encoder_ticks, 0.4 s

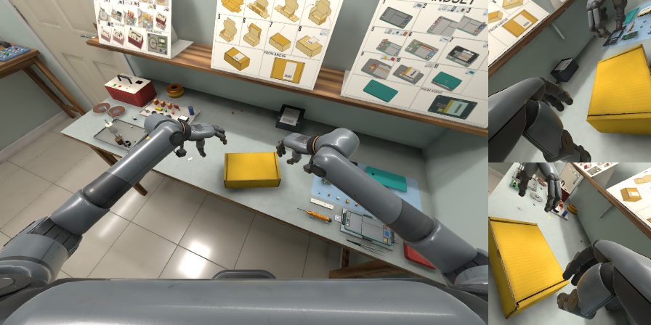R joints 9 51 -30 123 39 -53 12, 527 -153 938, 13 8 -99, 79 60 15, 22, tips 18 28 123, 25 66 124, 6 67 124, -13 40 66. L joints 22 43 -30 106 62 -52 -17, 584 120 928, 12 -16 -98, -58 79 -20, 77, tips 17 0 124, 28 -94 125, 6 -94 125, -17 -94 121. Torso joints 724. Base. Head 0 54. Camera 123 0 1469, 58 0 -81, 0 -100 0
2148,2624,1709,3452,2491,1450,2183,22,18,28,123,25,66,124,6,67,124,-13,40,66,2294,2541,1702,3259,2752,1453,1853,77,17,0,124,28,-94,125,6,-94,125,-17,-94,121,724,0,0,2048,2048,2668

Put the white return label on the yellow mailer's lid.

2153,2629,1702,3448,2492,1457,2188,29,17,24,124,25,69,125,6,69,125,-13,40,67,2294,2540,1702,3258,2751,1454,1852,78,17,0,124,28,-94,125,6,-94,125,-17,-94,121,725,0,0,2048,2048,2668
